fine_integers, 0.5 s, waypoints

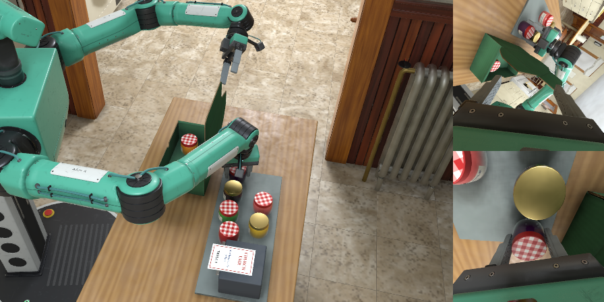R 693 -108 39, -1 17 -98, -100 -7 0, 57. L 674 138 237, -24 -85 -47, 27 -53 80, 98. Base. Camera 568 -1121 1172, 6 70 -71, 100 -6 3
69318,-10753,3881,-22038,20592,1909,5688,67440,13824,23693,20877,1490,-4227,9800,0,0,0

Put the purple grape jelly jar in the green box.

69095,-11405,10878,-22022,20587,1892,4027,67449,13811,23690,20872,1491,-4229,9800,-3,-2,4
